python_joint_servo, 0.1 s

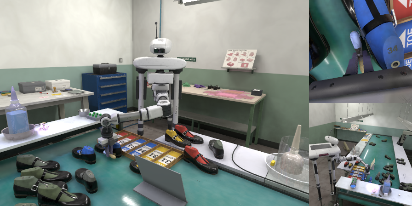R joints -3 89 97 85 89 87 55, 674 -355 729, -4 5 -100, -67 73 7, 14. Torso joints 527. Base. Camera 1774 -180 1326, -97 8 -24, 8 100 2
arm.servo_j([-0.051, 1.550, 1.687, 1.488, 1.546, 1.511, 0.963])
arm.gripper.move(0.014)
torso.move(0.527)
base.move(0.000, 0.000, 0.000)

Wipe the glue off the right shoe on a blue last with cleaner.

arm.servo_j([-0.050, 1.550, 1.688, 1.489, 1.536, 1.523, 0.984])
arm.gripper.move(0.000)
